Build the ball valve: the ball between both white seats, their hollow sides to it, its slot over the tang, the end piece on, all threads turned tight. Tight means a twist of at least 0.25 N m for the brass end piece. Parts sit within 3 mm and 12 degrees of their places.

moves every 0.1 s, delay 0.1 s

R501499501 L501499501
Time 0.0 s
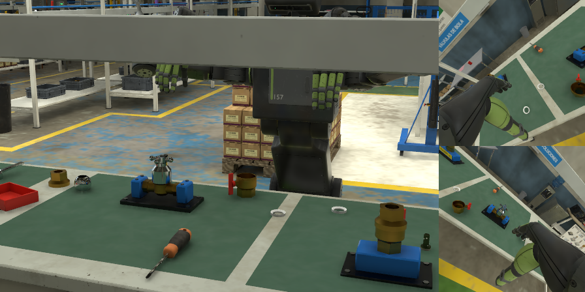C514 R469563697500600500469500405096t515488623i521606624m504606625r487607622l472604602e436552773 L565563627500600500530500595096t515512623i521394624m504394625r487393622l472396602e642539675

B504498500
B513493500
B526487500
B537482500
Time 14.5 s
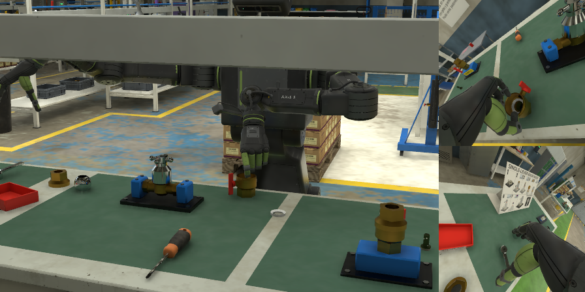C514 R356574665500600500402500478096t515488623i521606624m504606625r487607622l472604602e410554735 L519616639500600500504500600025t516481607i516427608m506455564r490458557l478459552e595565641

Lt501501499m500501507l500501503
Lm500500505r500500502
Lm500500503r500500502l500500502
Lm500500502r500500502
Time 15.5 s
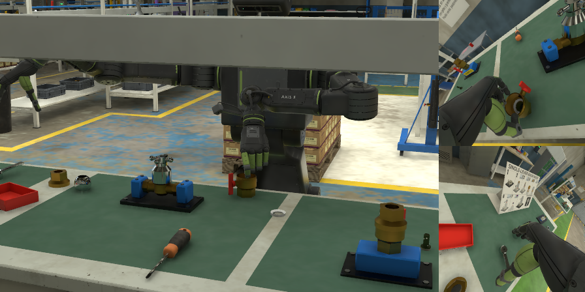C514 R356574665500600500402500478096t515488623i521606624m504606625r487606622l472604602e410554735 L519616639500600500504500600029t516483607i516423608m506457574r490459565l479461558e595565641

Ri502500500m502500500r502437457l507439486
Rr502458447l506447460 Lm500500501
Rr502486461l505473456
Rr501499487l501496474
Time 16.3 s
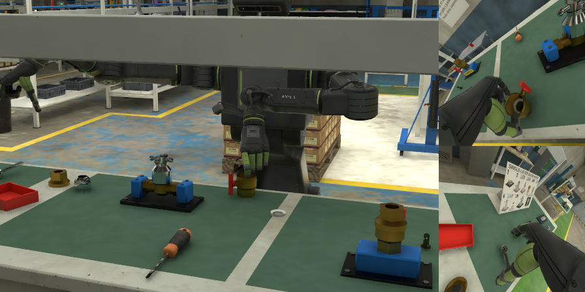C514 R357575664500600500403500478096t515491624i524600625m506603625r490540568l479539561e410554736 L520616639500600500504500600029t516483607i516423608m506457575r490460566l478461560e595565641

R536522490500490500500t500513500i500490500m500488500 L506471495504500506500
R544528487500488500500t500505500i500496500m500495500 L512469489508501510500e532490502
R548530485500487500500t500505500i500497500m500495500 L519474482512502515500e549496507
R548530485500487500500t500504500i500499500m500499500 L525480475514502518500
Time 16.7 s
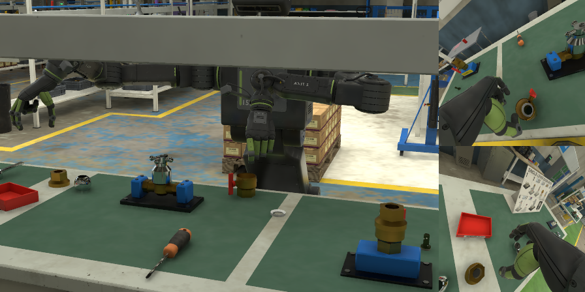C514 R373586659500600500407500462070t515504624i524588626m506590625r490540566l479539560e409559741 L522604636489599510506491599029t516483607i516423608m506457575r490460566l478461560e603561642

R546530486500487499500t500513500i500495500m500495500r500501498l500500498 L528485471515502519500
R545531486500487499500t500504500i500498500m500498500r500500499l500500499 L528486469515502519500
R542532487499487499500t500498500i500501500l501500500 L528487469515502520500
R538532488499488500500i500502500r500500501l500500501 L527487470514502519500
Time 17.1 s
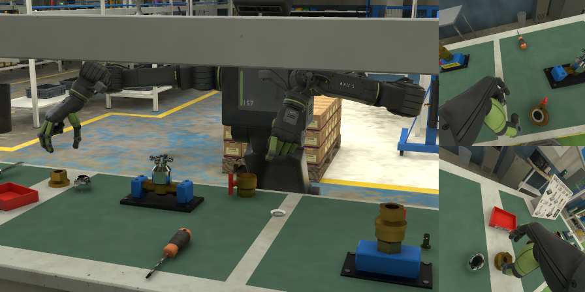C514 R393600653500600500417500445058t515512624i524585626m506587625r490540565l479539559e409564743 L533597624462587532515472595029t516483607i516423608m506457575r490460566l478461560e627564649

R527528492500490500500l500500501 L523489476511501515500
R516522496500492500500 L517492483508501511500
R507515499500495499500 L509496492504501507500
R503508500 L503498499
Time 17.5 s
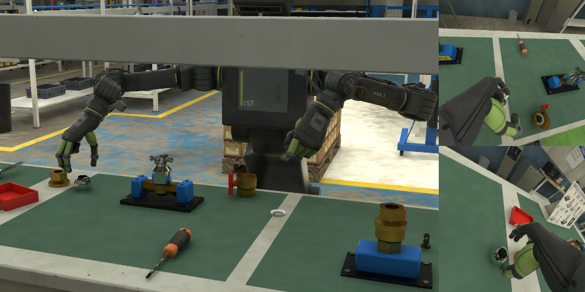C514 R403612650499600500425500433064t515507624i524586626m506587625r490540566l478539560e409568743 L541592614446571545524461589029t516483607i516423608m506457575r490460566l478461560e636568655

R501502501
hold
R500499501
hold
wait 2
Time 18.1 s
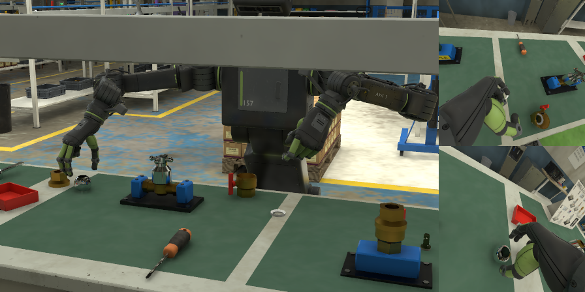C514 R403614650500600500426500433064t515507624i524586626m506587625r490540566l478539560e409569743 L541592615446571545524462589029t516483607i516423608m506457575r490460566l478461560e637569656

hold
L500499501
L499500502
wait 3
R502504500499499501500t500504500i500499500m500498500
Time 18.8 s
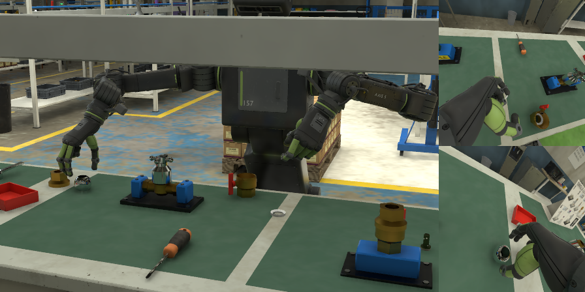C514 R403614650500600500426500433064t515507624i524586626m506587625r490540566l478539560e409569743 L541592615446571545524462589029t516483607i516423608m506457575r490460566l478461560e637569655

R502511500t500513500i499495500m500494500r500500498l500500498
R502515501t500506500i500498500m500497500r500500499l501500500
R501516500t501515499i500492500m500492499r500500498l501501498
R501513501t500494500i501500500m500501500r500500501l500500501
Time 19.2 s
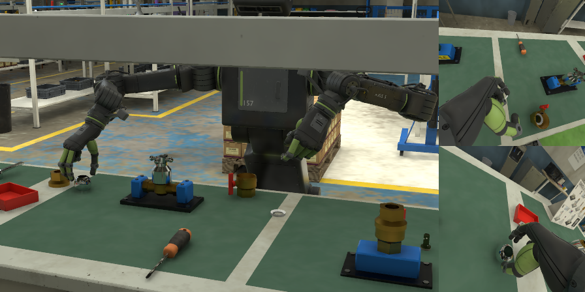C514 R404618649499600499426499432052t515516625i523583626m506583625r490540565l479539559e409570743 L541592615446571545524462589029t516483607i516423608m506457575r490460566l478461560e637569655

R501509501i500501500l500500501
R501504501500500500500t499490500
Rt500496500
hold
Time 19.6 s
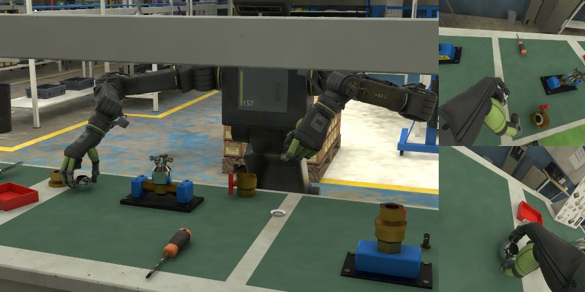C514 R404623649500600500426499432057t515511625i524583626m506583625r490540566l479539560e409571743 L541592615446571545524462589029t516483607i516423608m506457575r490460566l478461560e637569655

Rt500506500i500495500m500495500
Rt500506500
Rm500495500
Rt500504500i500495500m500495500
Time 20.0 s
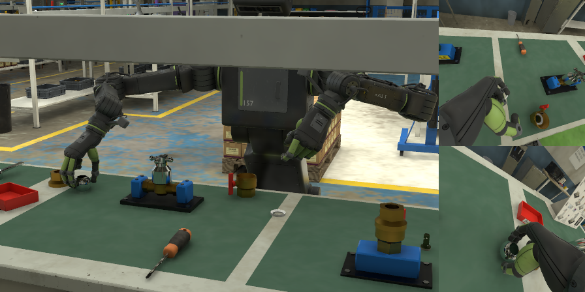C514 R404623649500600500427499432049t515515625i524579626m506579625r490540566l479539560e409571743 L541592615446571545524462589029t516483607i516423608m506457575r490460566l478461560e637569656

Rt500504500i500494500m500495500
Rt500504500m501500500
Rt500500499i500499500m500499500
Rt501511498i499495498m500495498r500500499l500500499
Rt502522496i499489498m500489497r500500497l500500497
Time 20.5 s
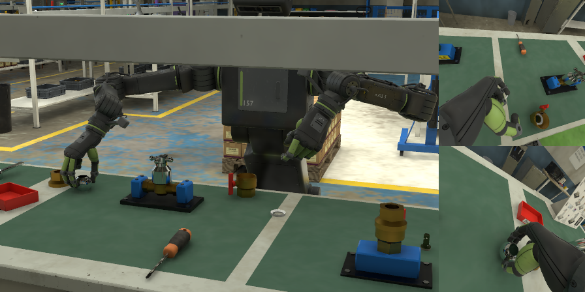C514 R404623649500600500427499432044t515517624i524575626m506576626r490540566l479539560e409571743 L541592615446571545524462589029t516483607i516423608m506457575r490460566l478461560e637569656

Rt502529493i499485497m500486496l501500497
Rr500500497
Rt502528492i498484496m499485496r500500497l501501497
hold
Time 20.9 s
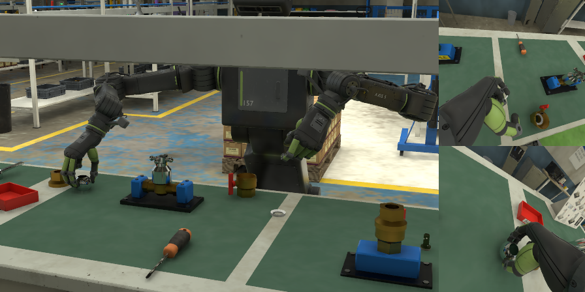C514 R404623649500600500427499432039t515519624i524574625m507575625r490540562l479539557e409571743 L541592615446571545524462589029t516483607i516423608m506457575r490460566l478461560e637569656

Rr500500497l500500498
Rr500500497l500500498
R501495501
R503487500500499500500
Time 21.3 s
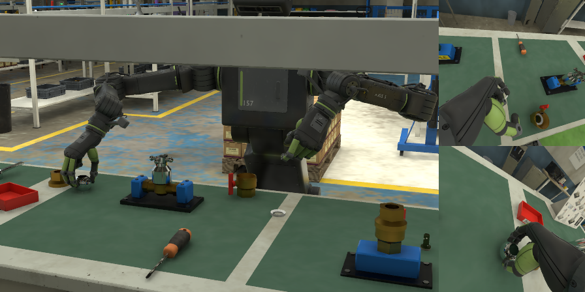C514 R404623650500600500427500432039t515519624i524574625m506574625r491540559l479540553e409571743 L541592615446571545524462589029t516483607i516423608m506457575r490460566l478461560e637569656

R511477499500498500500r499501498l500501498
R524469498500496500500e500491494
R538465497500493500500e500488491
R548464495500491500500r500502499l500501499e501490486
